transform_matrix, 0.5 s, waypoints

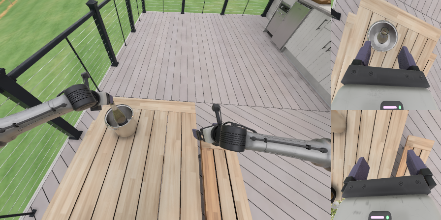R 495 -163 1130, 54 21 -81, 35 -94 0, 94. L 598 331 1184, 60 12 -79, 18 -98 0, 68. Base. Head 4 54. Camera 233 5 1640, 58 4 -81, 6 -100 0
right matrix: 0.763 0.349 0.544 0.495 0.282 -0.937 0.206 -0.163 0.581 -0.003 -0.814 1.130; gripper: 0.094
left matrix: 0.779 0.184 0.600 0.598 0.142 -0.983 0.116 0.331 0.611 -0.005 -0.792 1.184; gripper: 0.068
base: 0.000 0.000 0.000
head: 0.062 0.948

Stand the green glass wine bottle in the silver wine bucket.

done
